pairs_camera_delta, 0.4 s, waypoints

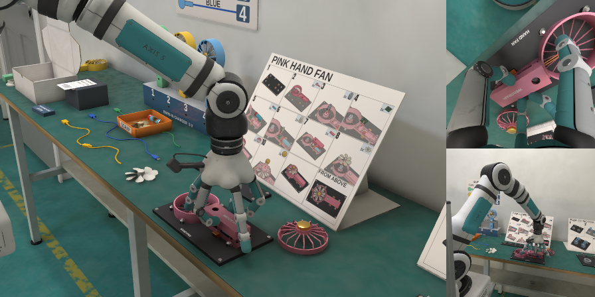R 7 138 952, 1 92 40, 80 -25 55, 33, tips 0 -27 133, 90 -29 145, 12 21 132, -12 21 132, -98 -32 141. Base. Camera 545, 0 -92 -40

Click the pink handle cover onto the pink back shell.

position x=-2 y=+18 z=+8 grip=-13 thumb thumb_x=+0 thumb_y=+22 thumb_z=-17 index index_x=+0 index_y=-1 index_z=+0 middle middle_x=+6 middle_y=-20 middle_z=-9 ring ring_x=-5 ring_y=-19 ring_z=-9 little little_x=-2 little_y=-1 little_z=-2 | base forward=+0 left=+0 turn_left=+0.0
